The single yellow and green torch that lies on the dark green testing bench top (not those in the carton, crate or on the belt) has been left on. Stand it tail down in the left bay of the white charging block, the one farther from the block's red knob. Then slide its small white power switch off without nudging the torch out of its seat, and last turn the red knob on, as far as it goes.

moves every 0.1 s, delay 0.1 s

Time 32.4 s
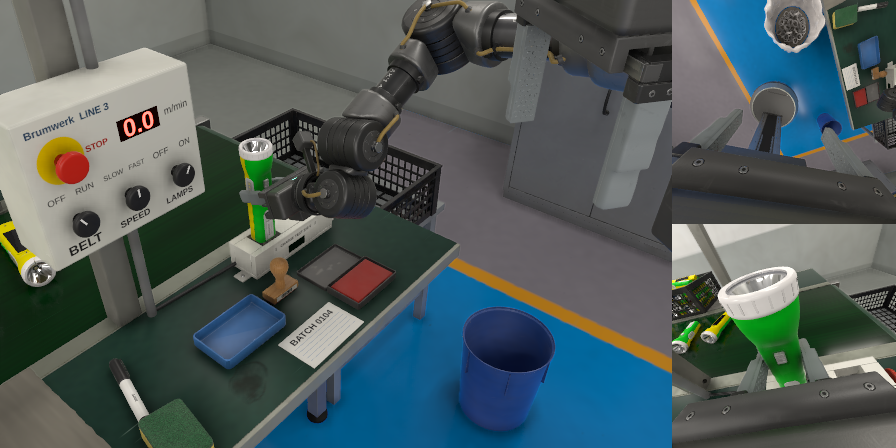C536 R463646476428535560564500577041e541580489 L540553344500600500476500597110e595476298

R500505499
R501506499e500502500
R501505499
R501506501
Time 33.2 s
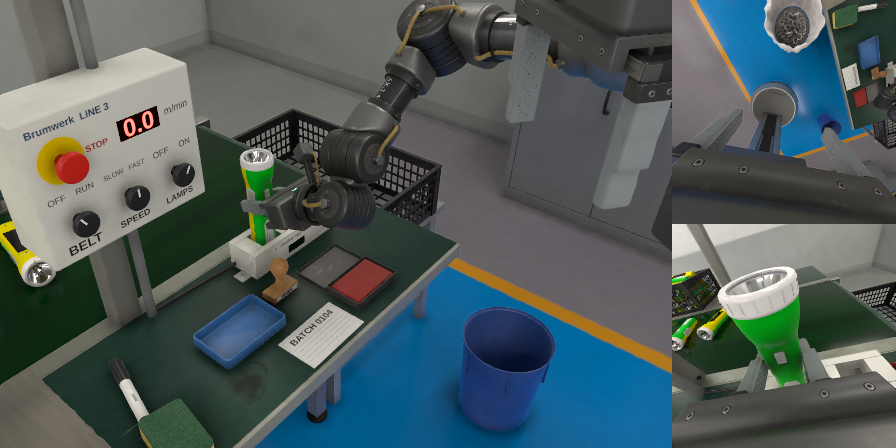C536 R464651476428535560564500577041e539581488 L540553344500600500476500597110e595476298

R500503500
hold
hold
R500500500
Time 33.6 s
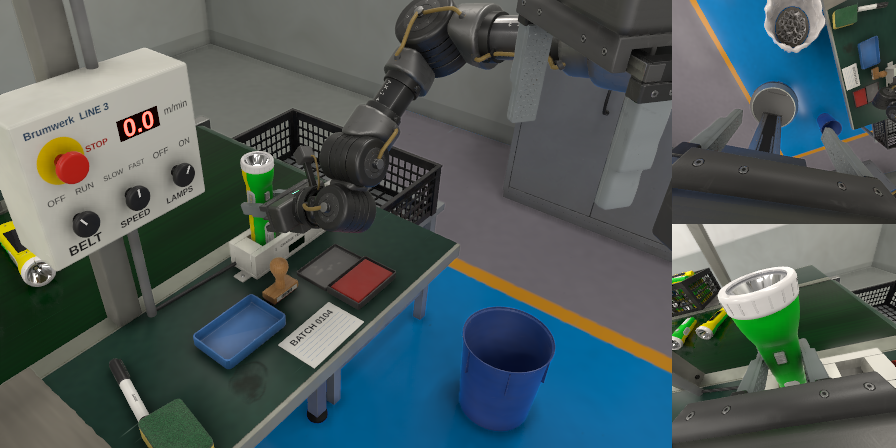C536 R463652476428535560564500577041e538581487 L540553344500600500476500597110e595476298

hold
hold
R500500500
hold
hold
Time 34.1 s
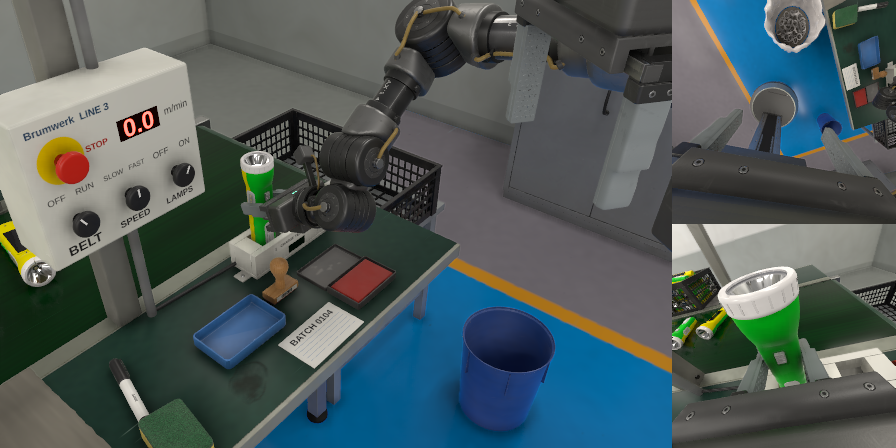C536 R463652476428535559563500577041e538581487 L540553344500600500476500597110e595476298

hold
hold
hold
R500500500500500500519
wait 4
